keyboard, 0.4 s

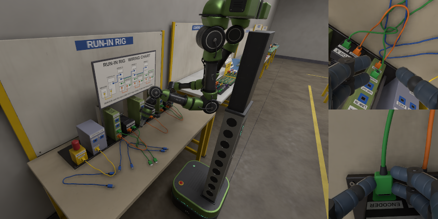R 112 787 1480, -11 99 3, -53 -3 -85, 16, tips 0 -16 144, 12 17 146, -12 16 146. L -114 600 854, -29 91 31, -19 26 -95, 31, tips 0 24 145, 12 -23 147, -12 -23 146. Base. Camera 843, 2 50 87, 100 -5 0

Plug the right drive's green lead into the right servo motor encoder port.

R> a2 x15 L> x1
